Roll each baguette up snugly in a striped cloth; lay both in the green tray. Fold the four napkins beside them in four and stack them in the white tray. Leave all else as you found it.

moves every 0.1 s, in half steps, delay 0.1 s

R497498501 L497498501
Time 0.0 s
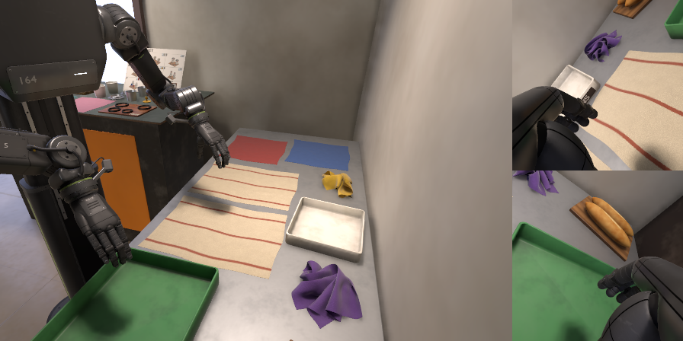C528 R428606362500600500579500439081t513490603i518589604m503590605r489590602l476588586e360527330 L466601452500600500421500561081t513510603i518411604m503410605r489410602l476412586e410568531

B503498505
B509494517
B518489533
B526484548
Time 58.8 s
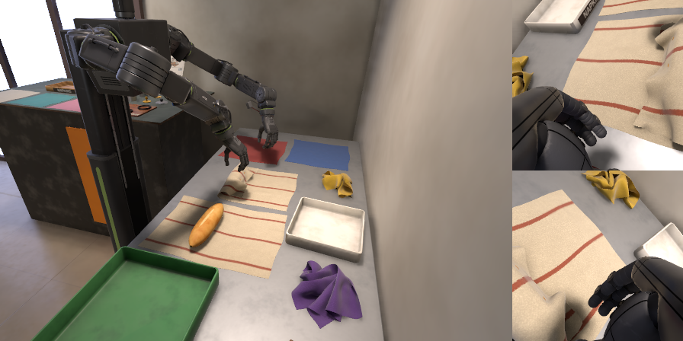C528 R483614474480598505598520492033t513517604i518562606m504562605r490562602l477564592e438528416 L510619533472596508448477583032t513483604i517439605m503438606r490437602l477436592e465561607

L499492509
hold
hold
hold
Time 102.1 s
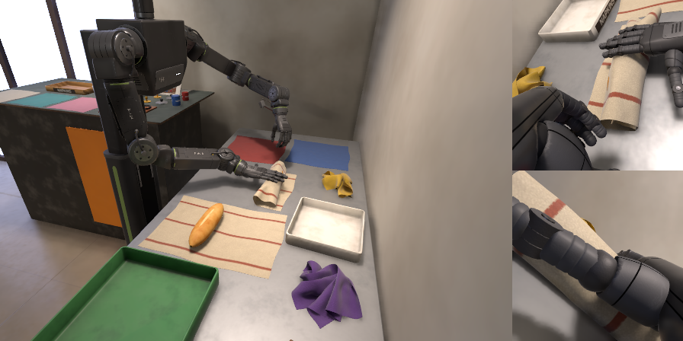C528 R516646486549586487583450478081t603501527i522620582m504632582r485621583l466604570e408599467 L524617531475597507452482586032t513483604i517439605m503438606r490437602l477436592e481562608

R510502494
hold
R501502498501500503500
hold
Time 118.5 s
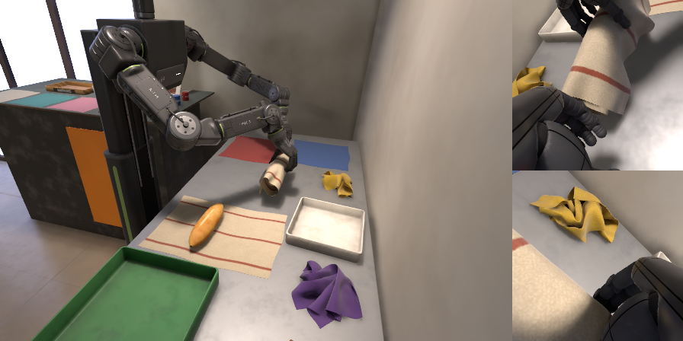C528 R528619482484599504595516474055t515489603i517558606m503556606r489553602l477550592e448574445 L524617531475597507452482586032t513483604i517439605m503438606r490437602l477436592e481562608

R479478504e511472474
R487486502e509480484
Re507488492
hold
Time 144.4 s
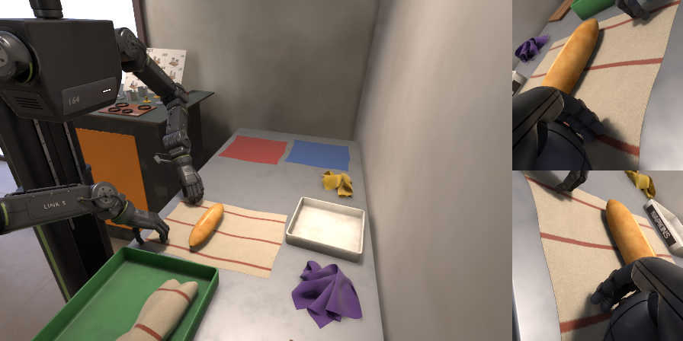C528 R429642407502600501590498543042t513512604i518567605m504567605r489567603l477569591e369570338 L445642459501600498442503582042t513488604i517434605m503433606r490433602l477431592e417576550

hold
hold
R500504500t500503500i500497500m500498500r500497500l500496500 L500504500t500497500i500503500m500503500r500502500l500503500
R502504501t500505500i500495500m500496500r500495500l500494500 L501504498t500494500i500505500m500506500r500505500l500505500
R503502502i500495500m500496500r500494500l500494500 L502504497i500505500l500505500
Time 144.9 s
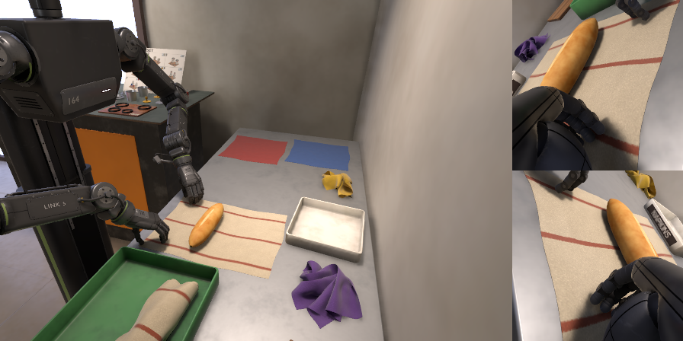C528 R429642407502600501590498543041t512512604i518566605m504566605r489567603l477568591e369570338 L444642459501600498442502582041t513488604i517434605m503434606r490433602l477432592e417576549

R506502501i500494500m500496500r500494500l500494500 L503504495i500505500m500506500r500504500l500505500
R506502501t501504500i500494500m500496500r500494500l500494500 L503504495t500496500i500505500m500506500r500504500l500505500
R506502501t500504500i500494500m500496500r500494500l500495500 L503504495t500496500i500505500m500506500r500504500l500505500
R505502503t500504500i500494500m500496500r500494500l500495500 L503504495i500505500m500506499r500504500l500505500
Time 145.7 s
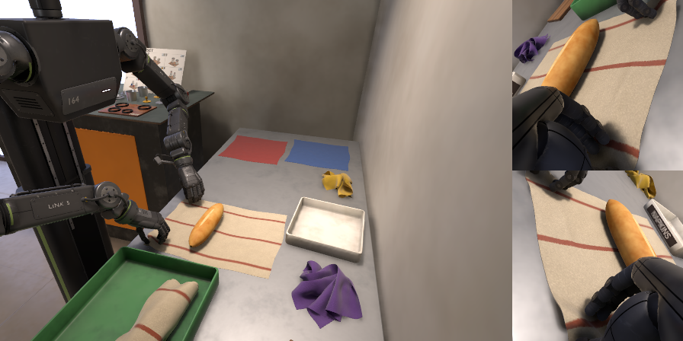C528 R430642408502600500590498543021t512520604i518551606m504556605r489551602l477553592e371570339 L446642457501600498442502582019t512480604i517447605m503449605r490444602l477445592e418577548

R505502503t500505500i500494500m500496500r500495500l500495500 L503504495t500496500i500505500m500505500r500504500l500505500
R505502503t500505500m500496500r500495500l500495500 L503504495t500496500i500506500m500505500r500504500l500505500
R505502503t500505500i500495500m500496500r500495500l500495500 L503504495t500496500i500506500m500505500r500504500l500505500
R505502503t500505500i500494499m500496500r500495500l500495500 Lt500496500i500506499m500505500r500504500l500505500
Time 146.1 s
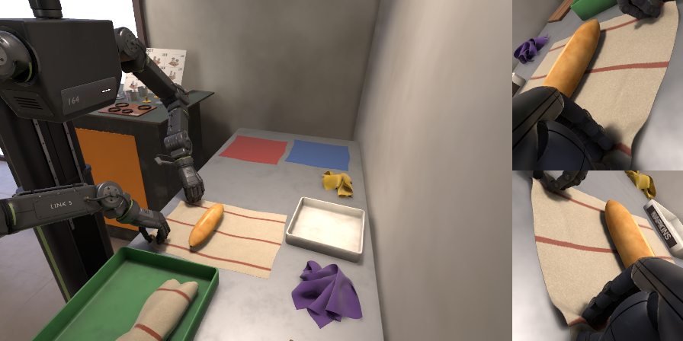C528 R431642408502600501590498543011t512525604i518545606m504551605r489544602l476547592e371571339 L446642456501600498442502582009t512476604i517453606m503455605r490449602l477452592e418577547

R505502503t500506500i500494498m500496500r500495500l501495500 L502504497t500496500i500506498m500505500r500504500l500505500
Rt500506500m500496500l501496500 Lt501496501m500505500r500504500l500505500e508500495
Rt501506500m500495500 L501504498t501496500i500503499r500504500
R503504499t501508499m500495500 Lt501495500r500504500
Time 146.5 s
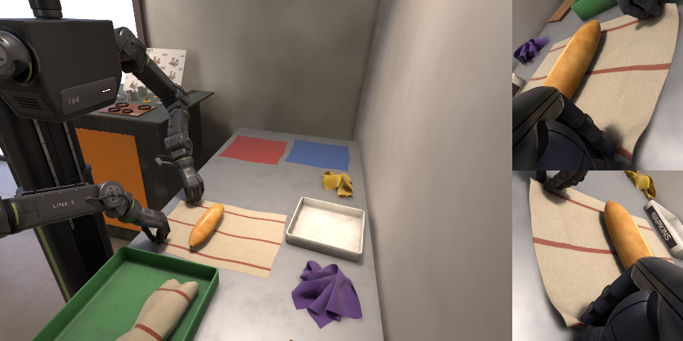C528 R432642409502600501590498543002t512529605i518540605m504546605r489539602l477541592e372571339 L447642456501600498442502582000t512472604i517461604m503461605r490454602l476458592e419578547

Rt501509499m500495500 Lt500494500r500504500
Rt501504499m500494500 Lt500493500r500505500
R500504500t501511497i499497499m500497498 Lt500495499i500499500r500504500
Rt502519493i499492497m500495497 Lt501489496i500502499m501503498
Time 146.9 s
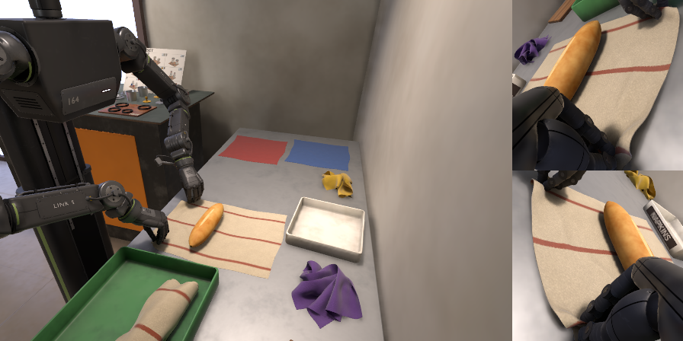C528 R432642409502600501590498543000t512530606i518541605m503542607r489538602l477540592e372571339 L447642456501600498442502582000t512469606i518461604m503461606r490459602l476460592e419577546

Rt503527489i498488495m500494496 Lt502481493i499507497m501506497
Rt503528488m501493496 Lt503476490i499511496m501507496
Lt502479490
hold
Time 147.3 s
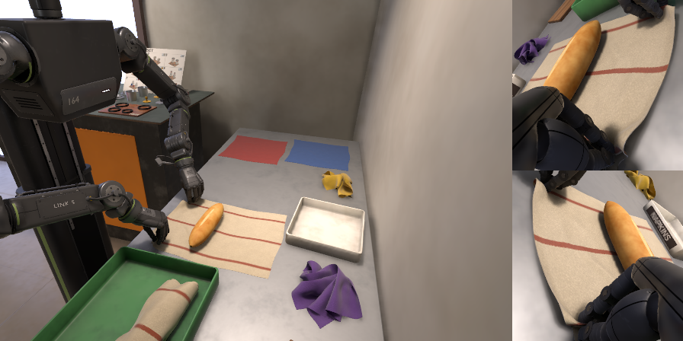C528 R433642409502600501590498543000t512530606i521539605m502543606r489538602l477540592e372571339 L447642455501600498442503582000t512464604i516458605m502462605r490462602l476460592e419578546

hold
R501500498m500491496e505496499 L499500502t503481491
R503496499e506494497 L499496502503500499500
R506488497e509492496 L500488500
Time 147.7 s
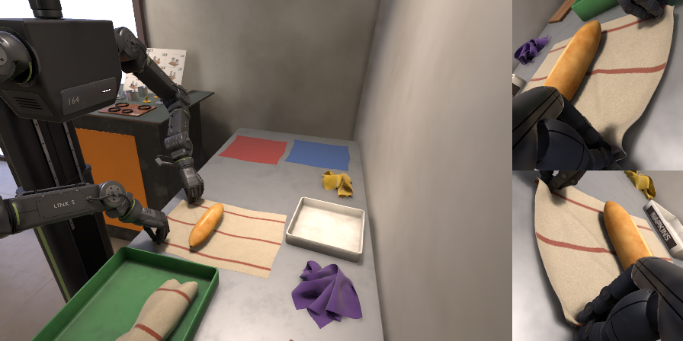C528 R433642409502600501590498543000t513531606i521539605m504544606r489538602l477540592e372571339 L447642455501600498442503582000t512464604i514457605m502462605r490462602l476460592e419578546

R508480498500502500500t504524490e510490494 L501480498503500499500
R510474494499502502500e513486494 L504474498503500502500
R515470495500504504500e517484491 L508470498504498505500
R518466492501504510500m501492496e521482492 L515466497502496508500
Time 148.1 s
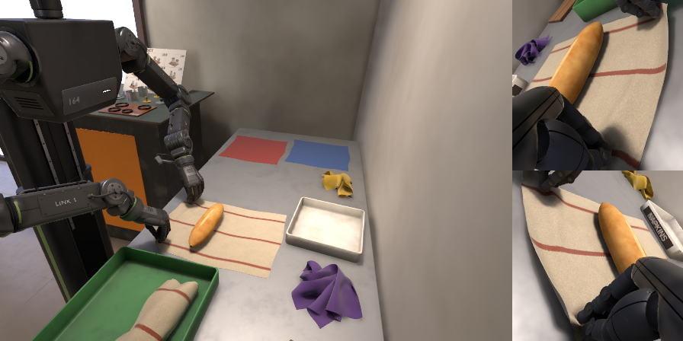C528 R434639408502600500591498542000t512535605i521539605m503542606r489538602l477540592e374569338 L447639455501600499442501582000t511463603i514457605m503464604r490462602l476460592e420577546

R521466492503506511500t503524490e524482491 L519466495503494511500
R521466492502506513500 L523466497503494511500
R518470492503506511500 L519470495504494509500t503486494i502510496m501499499r500497500l500499500
R515476495502504508500m502491496 L515476497502496508500r500496500l500496500
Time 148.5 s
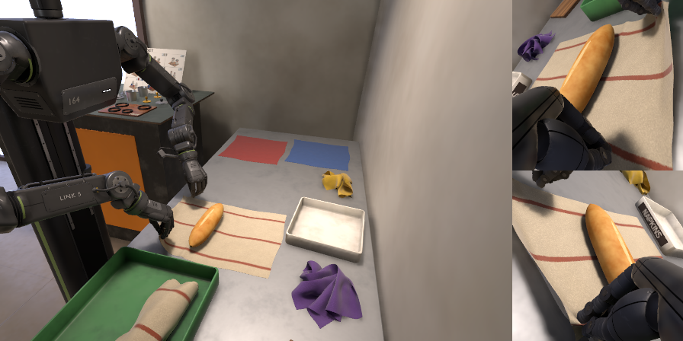C528 R437634407496600501592503539000t511536605i522540605m502542606r489538602l477540592e378566337 L450634455496600501440496580000t511463603i514457605m503464604r490462602l476460592e424575546

R508484498501502505500 L508484498m501499499
Ri494489495 Lt503485493i501512495m500501498
Lt501495498i501506498m500499500
Ri494489495 Lt500501500i500503499m499498501
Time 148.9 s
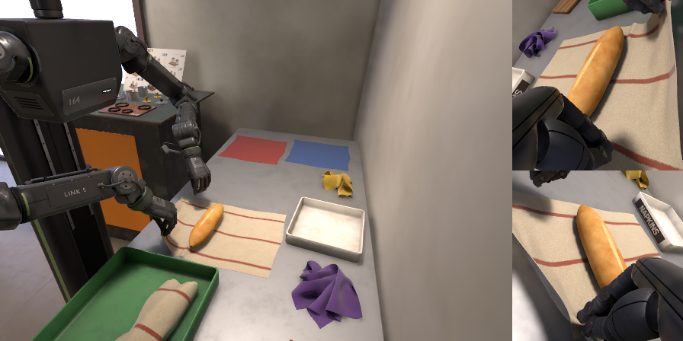C528 R439631406492600502592507538000t512536605i522540605m505543607r489538602l477540592e380565336 L452631454492600502439493579000t512462603i517457606m504461604r490458602l476456592e427574545

hold
Lm500498501
Lt500499499i500503499
hold
hold
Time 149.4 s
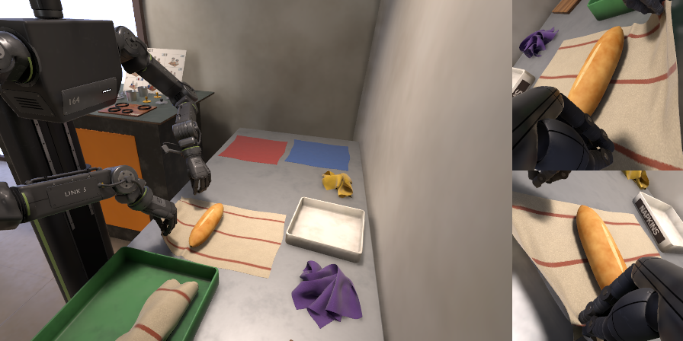C528 R439631406492600502592507538000t511536605i520541605m505543607r489538602l477540592e380565336 L452631454492600502439493579000t512464603i518457606m503460605r490458602l476456592e427574545

hold
hold
Lm500500499
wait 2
Lt500499500i500502500m500499501r500499500l500499500
R497500501 L497500501t500508501i500492501m500490502r499490502l498491502
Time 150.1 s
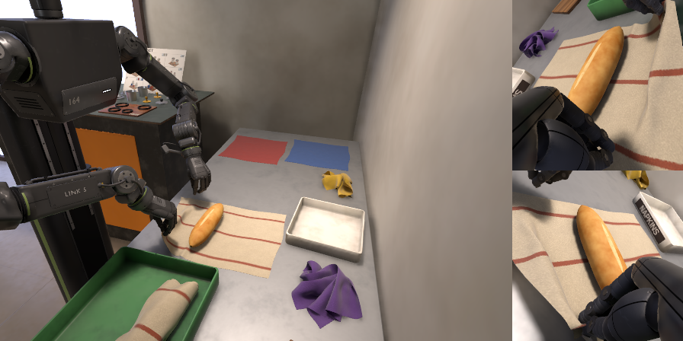C528 R439631406492600502592507538000t511536605i520541605m505543607r489538602l477540592e380565336 L452631454492600502439493579000t512464603i518457606m503459604r490458602l476456592e427574545

R495504501499500497500 L493502500t500522502i501479502m499479503r499478501l499481502
R495506501 L490504501499500497500t500527501i500471500m500473500r500476500l501475500
R494508503499498497500 L486506501t500521500
R494508503499498497500 L485506503499500495500i499488497m501489498r501490499l502489498
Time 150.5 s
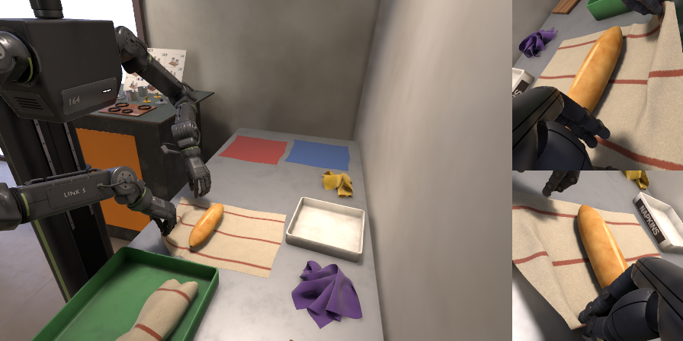C528 R439631406493600502592506538000t511536605i520541605m505543607r489538602l477540592e379565337 L452631454493600502439494579039t512487605i519436608m503435606r489435603l476433594e426575545

R491510504499498495500 L485508503499500495500t500503499i499496498r500495499
R491510504499498495500 L485508503499500495500t500501500m500498500
R491510504499498495500 L483508502498500496500
R491510504 L483506502498502496500
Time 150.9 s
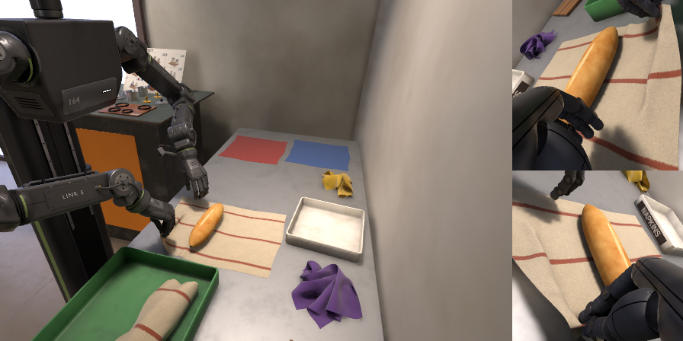C528 R438633407495600501592504539000t511536605i520541605m505543607r489538602l477540592e378566337 L449633455496600501439496579052t512493604i518429605m503428605r489428602l477426592e424575546

R491510504499498497500 L483506502498502496500
R491510504499496495500 L485506503499500495500
R491510504 L483508502499500495500
R491510504499498495500 L484508500499500495500
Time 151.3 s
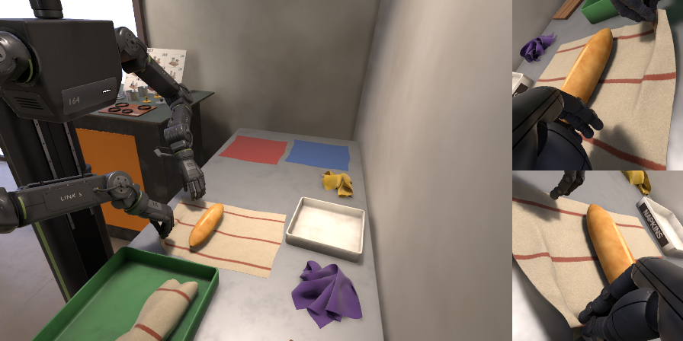C528 R437635407497600501591502540000t511536605i520541605m505543607r489538602l477540592e377567337 L447634455498600500439499579053t512493605i518428605m503428605r489428602l477426592e422576547

R491508504499498497500 L486508501
R494508503499498497500 L487506502498500496500
R495506501499498497500 L490504501
R496504502 L492502502
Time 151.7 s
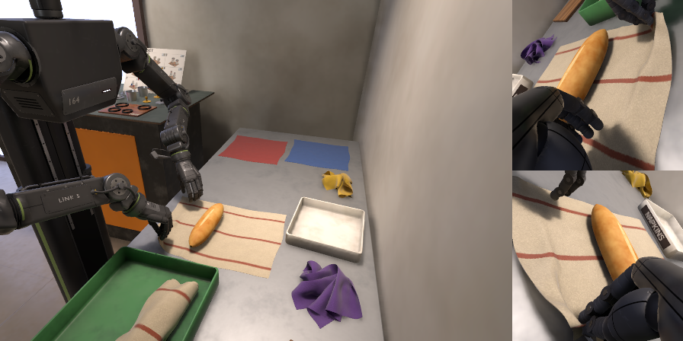C528 R436637408499600500591501542000t511536605i520541605m505543607r489538602l477540592e376568338 L445635455500600499439501579052t512493605i518428605m503428605r489428602l477426592e419577547

hold
hold
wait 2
L498506499
L498512499
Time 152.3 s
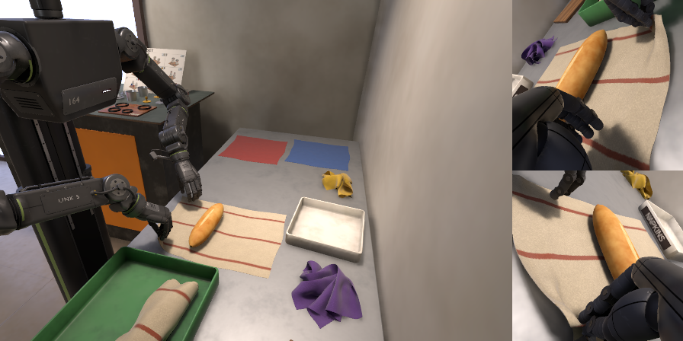C528 R436637408500600500591500542000t511536605i520541605m505543607r489538602l477540592e375569338 L444636455501600499439502579052t512493605i518428605m503428605r489428602l477426592e418577547

L497520501
L499526502
L499528502
L497524501
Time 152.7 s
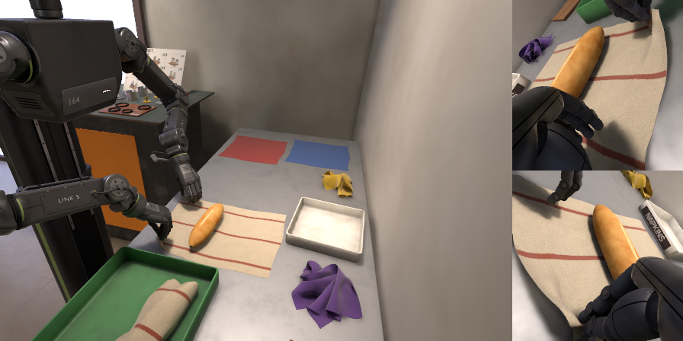C528 R436637408500600500591500542000t511536605i520541605m505543607r489538602l477540592e375569338 L444639455501600499439501579052t512493605i518428605m503428605r489428602l477426592e418578547

L497518501
L498512499
hold
Lt501499500
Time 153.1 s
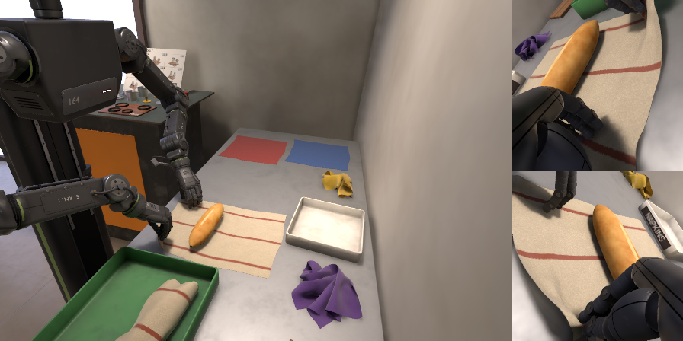C528 R436637408500600500591500542000t511536605i520541605m505543607r489538602l477540592e375569338 L444642455501600499439502579053t512494605i518428605m503428605r489428602l477426592e417579546

hold
hold
Lt501494500i500505500m500505500r500505500l500503500
L500504500
L501504498i500505500m500505500r500505500l500503499
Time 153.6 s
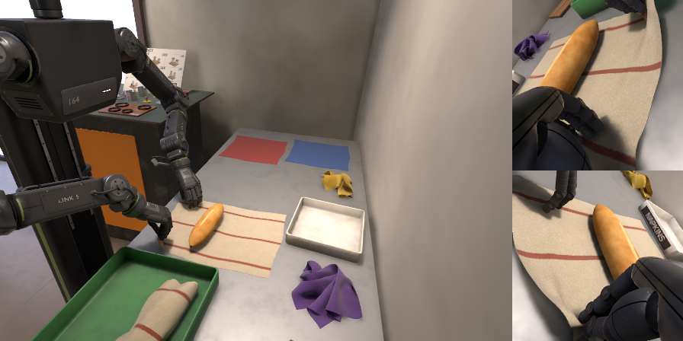C528 R436637408500600500591500542000t511536605i520541605m505543607r489538602l477540592e376569338 L444642455501600499439501579050t512493604i518431605m503431605r489431602l477429592e417579546

Lt501495500i500505500m500505500r500505500l500503499
L502504497t500495500i500505500m500505500r500505500l500504500
L502504497t500495500i500505500m500505500r500505500l500505500
L502504497t500495500i500505500m500505500r500505500l500505500
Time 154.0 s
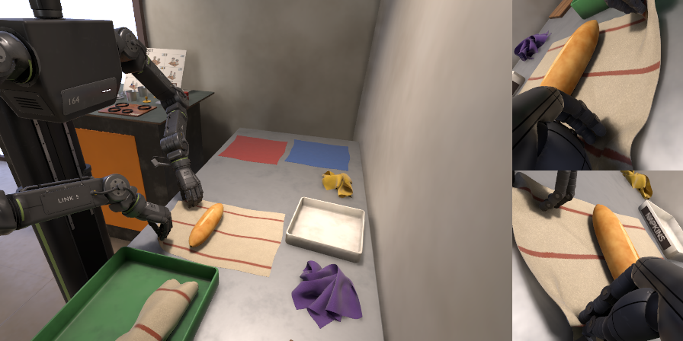C528 R436637408500600500591500542000t511536605i520541605m505543607r489538602l477540592e376569338 L445642454501600499439501579041t512490604i518437605m503436605r489437602l477433592e417579545

L502504497t501495500i500505500m500505500r500505500l500505500
L504504498t501495500i500505500m500505500r500505500l500505500
L504504498t501495500i500505500m500505500r500505500l500505500
L502504497t501495500i500505500m500505500r500505500l500505500
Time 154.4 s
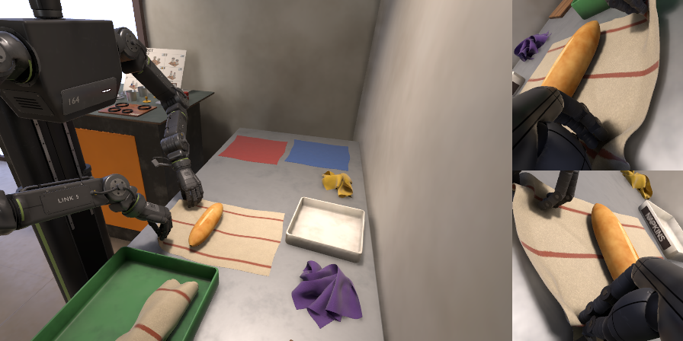C528 R436637408500600500591500542000t511536605i520541605m505543607r489538602l477540592e376569338 L445642453501600499439501579031t512487604i518443605m503442605r489443602l477440592e418580544

L502504497t500495500i500505500m500505500r500505500l500505500
L502504497t500495500i500505500m500505500r500505500l500505500
L502504497t500495500i500505500m500505500r500505500l500505500
Lt500495500i500505500m500505500r500505500l500505500
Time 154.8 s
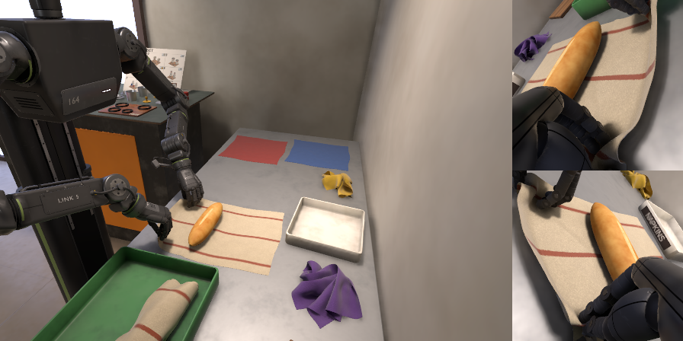C528 R436637408500600500591500542000t511536605i520541605m505543607r489538602l477540592e376569338 L446642453501600499439501579021t512482604i518449605m503448605r489449602l477446592e418580544

L501504498t500495500i500505500m500505500r500505500l500505500
L501504498t500495500i500506500m500505500r500505500l500505500
L502504497t501495501i500506500m500505500r500505500l500505500
Lt501495500i500506499m500505500r500505500l500505500
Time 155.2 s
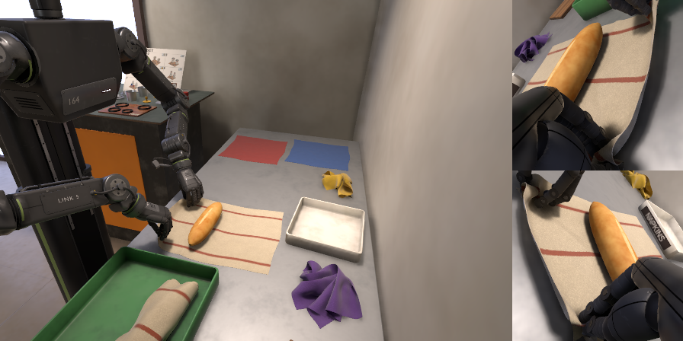C528 R436637408500600500591500542000t511536605i520541605m505543607r489538602l477540592e376569338 L446642452501600499439502579009t512477604i518456606m503454605r489456602l477452592e418580543

Lt500494500i500505498m500505500r500505500l500505500
Lt500494500m500506500r500504500l500505500
Lt500494500
Lt501493500
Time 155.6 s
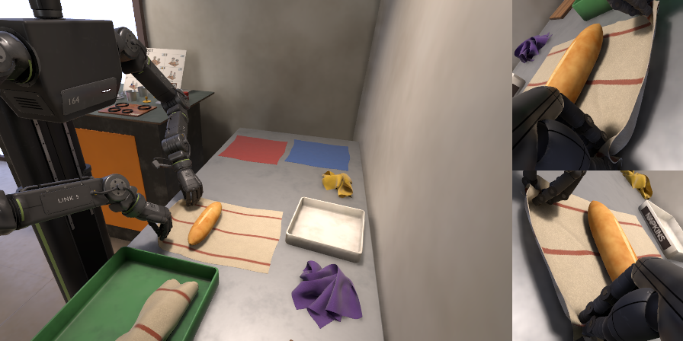C528 R436637408500600500591500542000t511536605i520541605m505543607r489538602l477540592e376569338 L446642451501600499439501579000t512472605i518460604m503460606r489461602l476459592e419581543

L501506503t501493498i499500500m500502499
Lt502483494i499506498m501505497
Lt503475489i499511495m501507496
Lt503474488i499513494m501508495
Lm501508496
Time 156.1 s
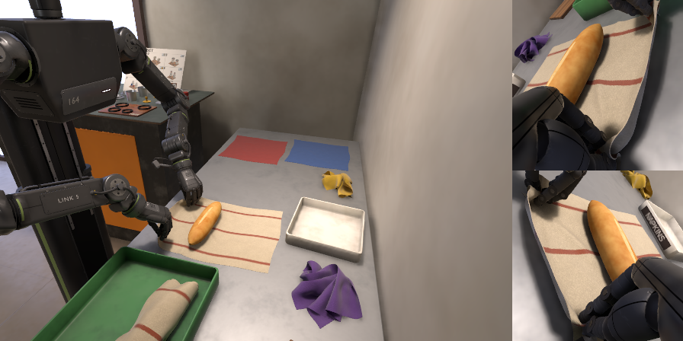C528 R436637408500600500591500542000t511536605i520541605m505543607r489538602l477540592e376569338 L447642451501600499439502579000t512470605i516459605m504461606r489462602l476460592e419581543

hold
hold
Lt504475489
hold
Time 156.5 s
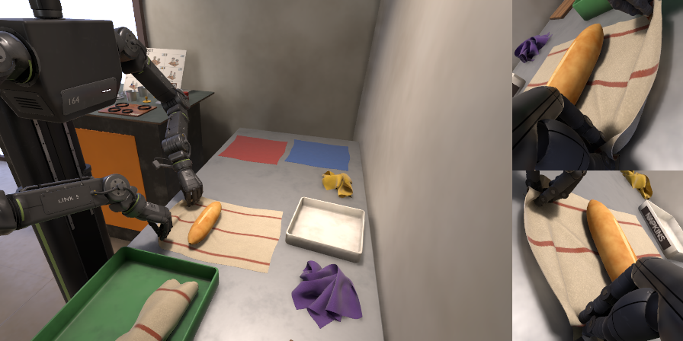C528 R436637408500600500591500542000t511536605i520541605m505543607r489538602l477540592e376569338 L447642451501600499439502579000t512469605i516459605m502462605r489462602l476460592e419581543

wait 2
L499502502
L499498502501502498500
R501500498499500497500 L501492503
R501500498499502497500 L503484502501502498500
R502498497 L506476501502502501500
R502496497500504500500 L507472500
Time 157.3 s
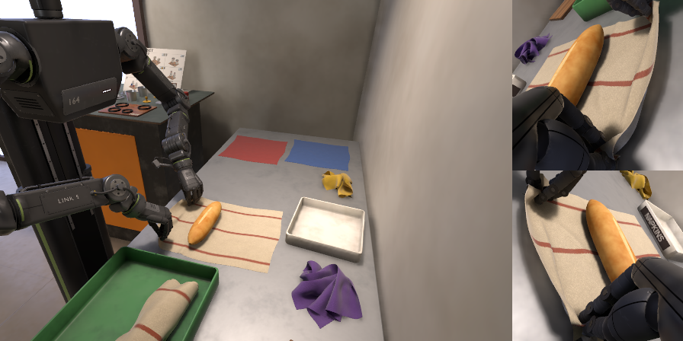C528 R436637408501600500591499542000t511536605i520541605m505543607r489538602l477540592e375569338 L447641452501600499440502580000t512469605i516458605m502462606r489462602l476460592e419580543

R508488495501504503500 L512468500502500504500
R511480493500504507500 L516466500502498508500
R517474491503504511500 L520466498505496512500
R518470492504504514500 L522468499504496514500
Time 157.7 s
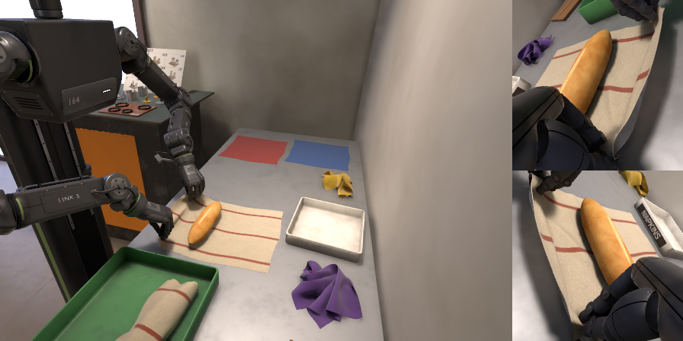C528 R437636407499600500592500540000t511536605i520541605m505543607r489538602l477540592e376568338 L449636452499600500440499580000t512469605i516458605m502462606r489462602l476460592e422578543

R516474493503504511500 L517472498503496511500
R510480494502502508500 L512480500502498508500
R504488498 L505488499
R500494500
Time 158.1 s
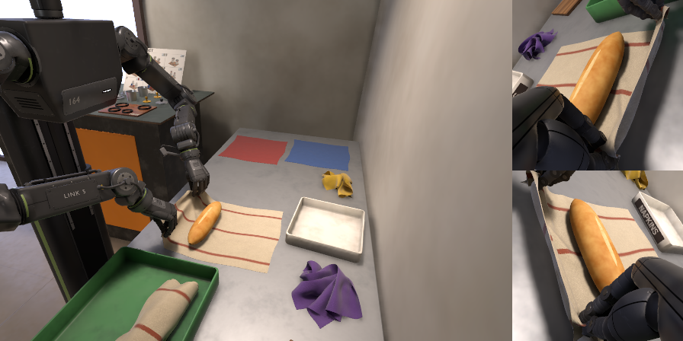C528 R440632405493600502592506538000t511536605i520541605m505543607r489538602l477540592e379565337 L452631451492600502439494579000t512469605i516458605m502462606r489462602l476460592e426577542

L500496500
R500498500
hold
hold
R503496499501502503500 L502496501502498501500
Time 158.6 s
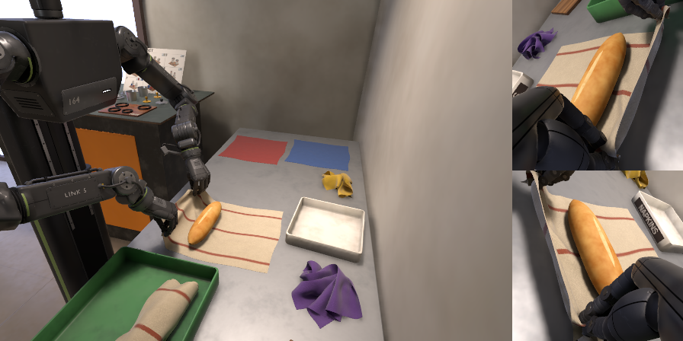C528 R440631405492600502592507538000t511536605i520541605m505543607r489538602l477540592e380565336 L452631451492600502439493579000t512469605i516458605m502462606r489462602l476460592e427576542

R505492499501504503500 L505492499502496504500e515494495
R512484495500506507500 L514484496503494506500
R520478493501508510500 L521480496503492511500
R529472489503510515500 L529474494505490515500
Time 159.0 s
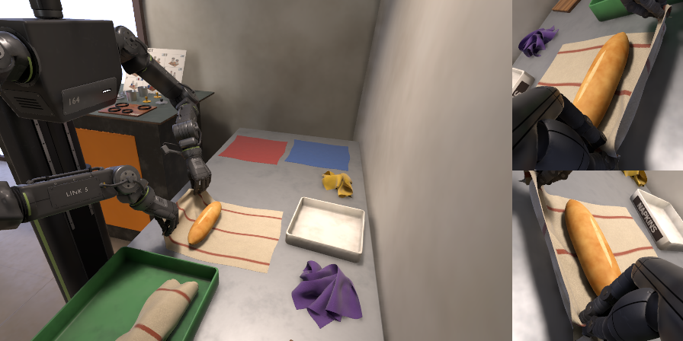C528 R441630405490599503593508536000t511536605i520541605m505543607r489538602l477540592e381564336 L453630451490599503437491577000t512469605i516458605m502462606r489462602l476460592e429576541

R535470488503512518500 L536470494506488517500
R540472487502512520500 L542472492508488518500
R543476486504512521500 L546476490509488519500
R548482486503512523500e549484511 L547484488509488519500
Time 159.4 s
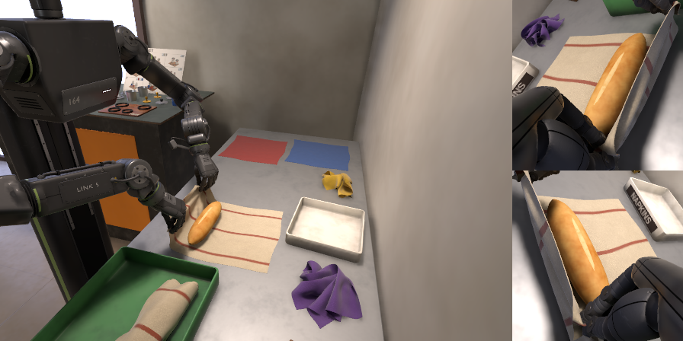C528 R446625403481598505594517530000t511536605i520541605m505543607r489538602l477540592e386562337 L459625450480598505434483573000t512469605i516458605m502462606r489462602l476460592e434574538

R548490486503512523500e551486516 L549488487509488519500
R549496487501512522500 L549496487508490521500e542486457
R549502487501512522500 L549504487508490521500e547476456
R550510486500510523500 L548512489511490520500e550472455
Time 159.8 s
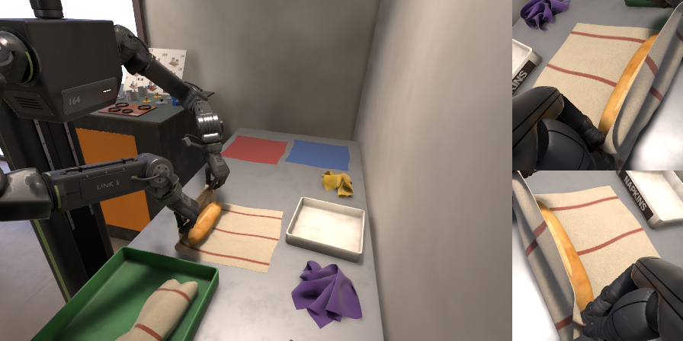C528 R454623401468594509593529524000t511536605i520541605m505543607r489538602l477540592e394560339 L467623448468594509432471567000t512469605i516458605m502462606r489462602l476460592e440573531

R548518486502510524500 L549516487511488520500e547470451
R547522488500510523500 L547522488511488520500e544472449
R541526489500512523500 L544526489512488519500e539476446
R537526492499510521500i496487494 L537526492510490518500e531482447
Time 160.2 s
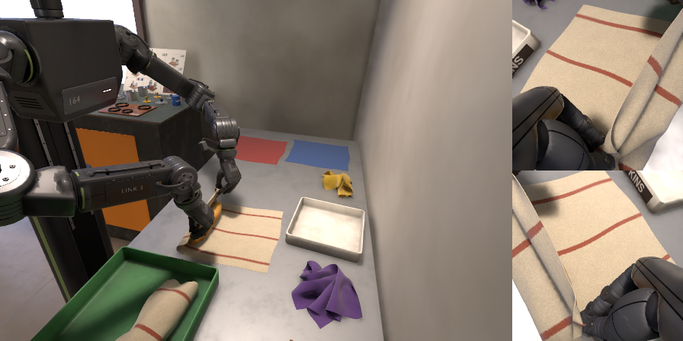C528 R462626399456589512589542519000t511536605i520541605m505543607r489538602l477540592e402560344 L475626446455589512433458561000t512468605i516458605m502462606r489462602l476460592e448568523

R530526492500510519500 L532524493510490515500e527486451
R522520494499508513500t504523490 L524520495507492511500e521486461
R514514496499506509500 L515514497505494508500e516488470
R508508498
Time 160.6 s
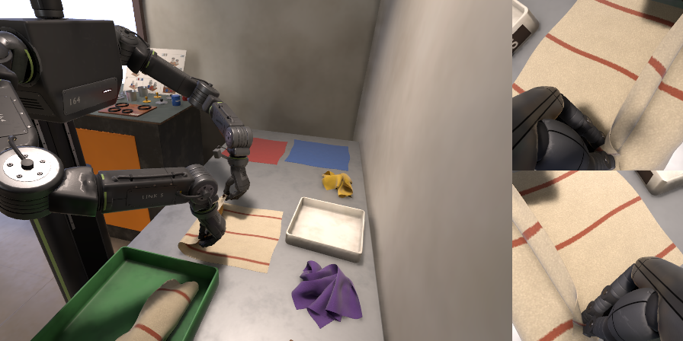C528 R468630397446583515584552514000t511537605i519542605m505543608r489538602l477540592e409562351 L480630444446583515434448554000t512468605i516458605m502462606r489462602l476460592e453566516

L503502499
hold
R497498501
hold
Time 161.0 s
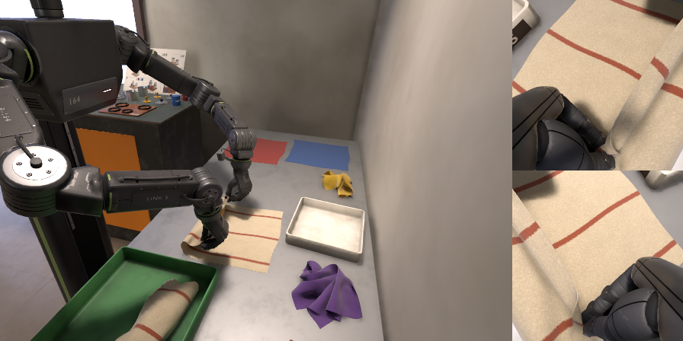C528 R469631397445582515583554513000t511537605i519542605m505543608r489538602l477540592e410562352 L482631444444582515434446553000t512468605i516458605m502462606r489462602l476460592e453565514

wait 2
R497502501499500502500 L497502501502500501500
R497506501501500503500 L496506502501500503500
R496512502501500505500 L496512502501500505500
R495516501502500508500 L495516501503500506500
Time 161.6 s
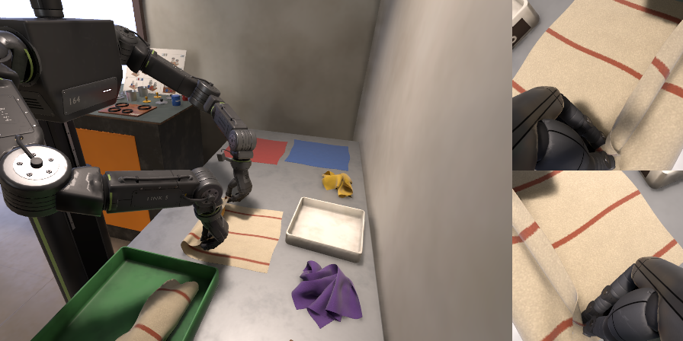C528 R469632397444582515583554513000t511537605i519542605m505543608r489538602l477540592e410562352 L482632444444581515435445552000t512468605i516458605m502462606r489462602l476460592e453565513

R495516501 L496516502503500506500
R496514500501500505500 L496512502
L497506501501500503500
L497502501
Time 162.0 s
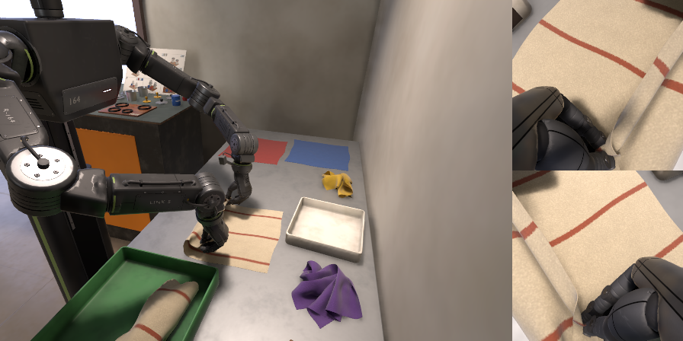C528 R468634397441579516581557514000t511537605i519542605m505543608r489538602l477540592e411563354 L481635444441579516437442551000t512468605i516458605m502462606r489462602l476460592e453566511

hold
hold
hold
Rt504519492i498489495m499493495r500502500l499502500 Lt503479491i500511495m502504497r500498500l500498500
Rt503504498i499502500m499503498r500507500l497510501 Lt502493496i501499499m501494499r500493500l498493501
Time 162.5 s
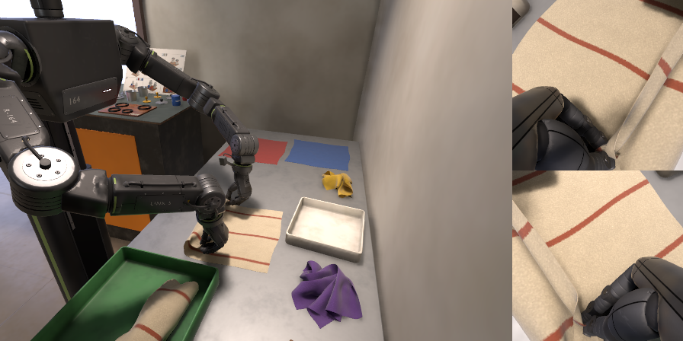C528 R468635397441579517581558514000t511537605i519542605m504543608r489538602l477540592e411563355 L481635444440579516437442551000t512468605i516458605m502462606r489462602l476460592e453566511

Rt502487500i499514501m499514500r500518501l498520501 Lt501509500i502485501m500481500r498480501l499480501
Rt502480500i498517500m500515499r499520500l500519500 Lt501515500i502482500m500480500r499480500l500480500
Rt501479500i498517499m500514499r500515500l501511499 Lt500517501i501483500m500484500r501486500l502486499
Rt500489500i499509499r501508499l501506499 Lt500509500i500492499r502493499l501494499
